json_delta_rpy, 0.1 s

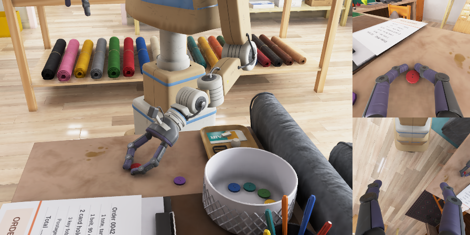R 347 2 318, 0 0 -100, 0 100 0, 126, tips 0 -74 146, 0 74 147. L 416 407 12, 88 12 -46, 14 -99 0, 12, tips 0 15 146, 0 -14 147. Camera 727 1023 538, -51 -70 -49, -81 59 0

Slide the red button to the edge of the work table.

{"left": {"position": {"x": -5.6, "y": -4.1, "z": -0.3}}}
